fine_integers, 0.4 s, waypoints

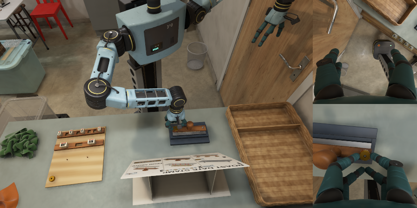R 419 -136 78, 0 0 -100, -42 -91 0, 21, tips 18 -19 131, 19 19 131, -19 7 128, -19 -7 128. L 402 412 347, 0 0 -100, 0 -100 0, 112, tips 19 66 131, 19 -66 131, -19 -66 131, -19 66 131. Base. Camera 775 -439 863, -53 30 -80, 55 84 -5
41925,-13609,7837,-30640,6809,1,2148,1819,-1858,13084,1857,1910,13103,-1857,749,12755,-1857,-729,12769,40240,41163,34720,31403,7,-33,11170,1857,6608,13105,1857,-6614,13101,-1857,-6615,13101,-1857,6610,13103,0,0,0

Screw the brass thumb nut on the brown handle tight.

41751,-14228,7861,-31396,1016,44,2936,1820,-2191,13069,1857,2310,13103,-1857,1667,12848,-1857,-1747,12862,40244,41179,34725,31410,10,-24,11170,1857,6608,13105,1857,-6614,13101,-1857,-6615,13101,-1857,6610,13103,-4,-4,1
